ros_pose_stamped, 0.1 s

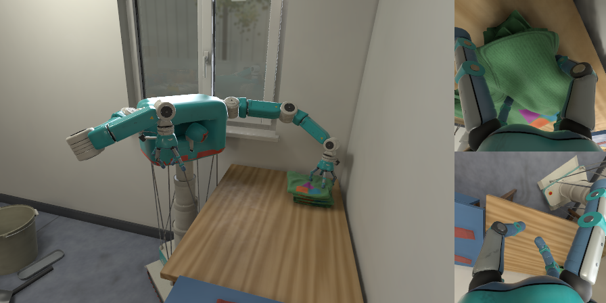R 350 -229 1119, 0 0 -100, -23 97 0, 26, tips 0 -20 123, 96 0 108, 0 20 123, -96 0 108. L 483 581 873, 0 -14 -99, 76 64 -9, 92, tips 0 52 123, 96 0 109, 0 -53 123, -92 0 112. Base. Camera 1249 -574 1560, -76 53 -38, 56 83 3
right_pose: {position: {x: 0.3499, y: -0.2295, z: 1.1188}, orientation: {x: 0.116, y: -0.993, z: -0.002, w: 0.001}}
right_gripper: {position: 0.0258}
right_thumb: {thumb_x: 0.0000, thumb_y: -0.0195, thumb_z: 0.1232}
right_index: {index_x: 0.0962, index_y: 0.0000, index_z: 0.1084}
right_middle: {middle_x: 0.0000, middle_y: 0.0197, middle_z: 0.1232}
right_ring: {ring_x: -0.0961, ring_y: 0.0000, ring_z: 0.1084}
left_pose: {position: {x: 0.4825, y: 0.5806, z: 0.8733}, orientation: {x: 0.421, y: 0.904, z: -0.064, w: 0.029}}
left_gripper: {position: 0.0924}
left_thumb: {thumb_x: 0.0000, thumb_y: 0.0524, thumb_z: 0.1230}
left_index: {index_x: 0.0961, index_y: 0.0000, index_z: 0.1087}
left_middle: {middle_x: 0.0000, middle_y: -0.0534, middle_z: 0.1227}
left_ring: {ring_x: -0.0923, ring_y: 0.0000, ring_z: 0.1119}
base: {forward: 0.0000, left: 0.0000, turn_left: 0.000}

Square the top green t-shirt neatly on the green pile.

right_pose: {position: {x: 0.3503, y: -0.2293, z: 1.1190}, orientation: {x: 0.116, y: -0.993, z: -0.002, w: 0.001}}
right_gripper: {position: 0.0260}
right_thumb: {thumb_x: 0.0000, thumb_y: -0.0201, thumb_z: 0.1234}
right_index: {index_x: 0.0967, index_y: 0.0000, index_z: 0.1088}
right_middle: {middle_x: 0.0000, middle_y: 0.0194, middle_z: 0.1232}
right_ring: {ring_x: -0.0958, ring_y: 0.0000, ring_z: 0.1086}
left_pose: {position: {x: 0.4806, y: 0.5795, z: 0.8739}, orientation: {x: 0.422, y: 0.904, z: -0.053, w: 0.037}}
left_gripper: {position: 0.0738}
left_thumb: {thumb_x: 0.0000, thumb_y: 0.0454, thumb_z: 0.1230}
left_index: {index_x: 0.0953, index_y: 0.0000, index_z: 0.1092}
left_middle: {middle_x: 0.0000, middle_y: -0.0404, middle_z: 0.1227}
left_ring: {ring_x: -0.0961, ring_y: 0.0000, ring_z: 0.1079}
